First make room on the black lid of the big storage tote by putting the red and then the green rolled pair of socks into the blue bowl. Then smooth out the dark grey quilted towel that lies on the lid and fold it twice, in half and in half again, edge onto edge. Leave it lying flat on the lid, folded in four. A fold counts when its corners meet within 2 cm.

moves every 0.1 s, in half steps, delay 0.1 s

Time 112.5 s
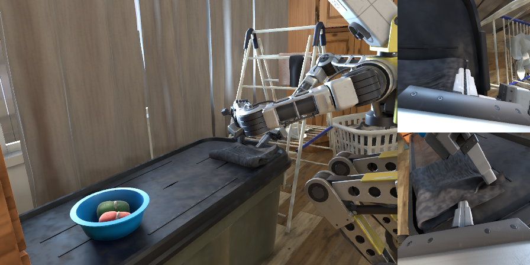C516 R555615580430557457447500585000e644535622 L539610590503583556581466547003e539560487

hold
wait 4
L502502504500500500511
L507502505500500500517
L509502505
L509502505500500500506
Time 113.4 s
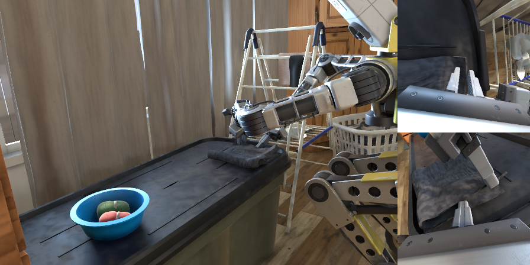C516 R555615580430557457447500585000e644535622 L540610591503583556581466547020e539560488

L506492503
L504480500500500500509
R502498500 L503464494498498502500
R502492502 L503454488492494503505
R502482504 L498454480487488506500
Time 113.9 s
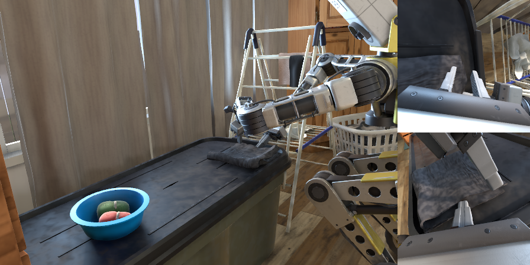C516 R556615580431557457447500585000e644535622 L542606590502583555581467548035e539558488

R507472505e515478506 L493462473485486510500
R514468512 L491474475487488510500
R518466518 L494486483489490505500
R520472516 L497494492
R516484512 L500498498
